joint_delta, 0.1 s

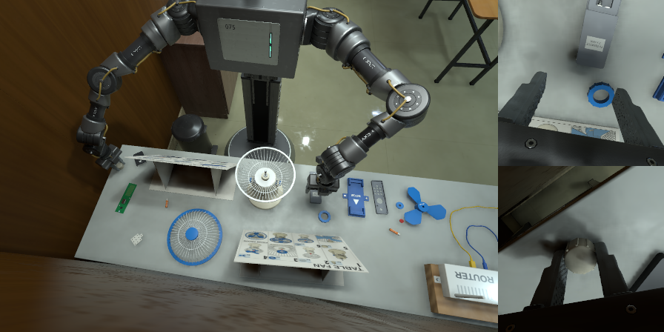R joints 72 47 -128 42 -42 25 -154, 508 -620 16, 1 0 -100, -97 26 -1, 31. L joints 93 43 -124 99 -58 -2 -31, 501 350 132, 0 0 -100, -8 100 0, 73. Torso joints 815. Base. Camera 878 189 1095, -41 -13 -90, -21 98 -5

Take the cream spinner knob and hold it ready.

R543529500561475472495469 L500501500501500500500500 B500500500
